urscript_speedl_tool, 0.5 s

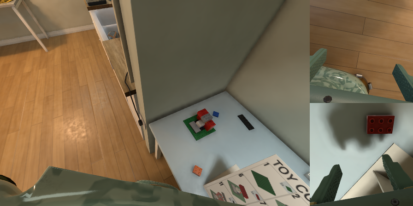R 582 543 -206, -9 100 2, -25 -1 -97, 68. L -331 850 -145, -33 93 -15, -40 0 92, 110. Base. Camera 1363, 0 81 59, 100 0 0

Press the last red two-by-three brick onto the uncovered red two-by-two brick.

speedl(in_tool([0.080, 0.086, 0.061, 0.03, 0.00, 0.39]), a=5) # right
rq_move(98) # right
speedl(in_tool([0.000, 0.000, 0.000, 0.00, 0.00, 0.00]), a=5) # left
rq_move(0) # left
set_base([0.000, 0.000, 0.000])
